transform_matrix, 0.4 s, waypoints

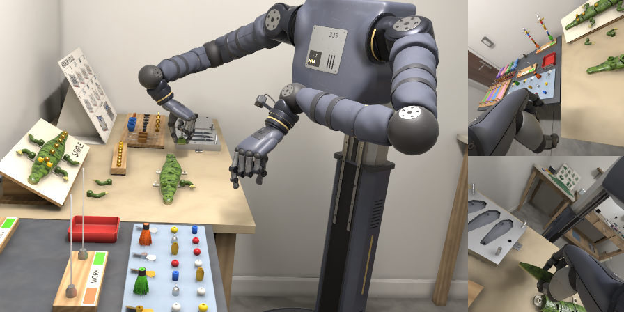R 308 -386 62, 0 0 -100, -84 54 0, 9, tips 15 30 124, 16 64 125, 7 45 63, -10 43 56, -22 42 51. L 420 99 104, 0 0 -100, -100 0 0, 34, tips 15 -13 124, 15 -80 125, 6 -43 74, -10 -41 66, -21 -39 60. Base. Camera 1177 1020 527, -58 -76 -29, -81 59 9
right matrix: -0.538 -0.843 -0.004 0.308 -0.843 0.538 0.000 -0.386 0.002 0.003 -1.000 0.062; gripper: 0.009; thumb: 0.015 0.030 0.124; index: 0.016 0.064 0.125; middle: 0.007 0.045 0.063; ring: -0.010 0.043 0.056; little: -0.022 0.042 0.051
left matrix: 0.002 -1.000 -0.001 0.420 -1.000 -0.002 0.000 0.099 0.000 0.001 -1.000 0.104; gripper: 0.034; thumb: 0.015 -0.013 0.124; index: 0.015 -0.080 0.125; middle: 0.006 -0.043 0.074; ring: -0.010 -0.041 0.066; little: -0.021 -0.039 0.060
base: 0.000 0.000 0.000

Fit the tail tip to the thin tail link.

right matrix: -0.542 -0.841 -0.001 0.341 -0.841 0.541 0.007 -0.392 -0.006 0.005 -1.000 0.042; gripper: 0.000; thumb: 0.016 0.044 0.120; index: 0.017 0.051 0.121; little: -0.021 0.041 0.051
left matrix: -0.004 -1.000 -0.001 0.420 -1.000 0.004 0.000 0.100 0.000 0.001 -1.000 0.103; gripper: 0.035; thumb: 0.015 -0.012 0.124; middle: 0.006 -0.044 0.073; little: -0.021 -0.040 0.058
base: 0.000 0.000 0.001
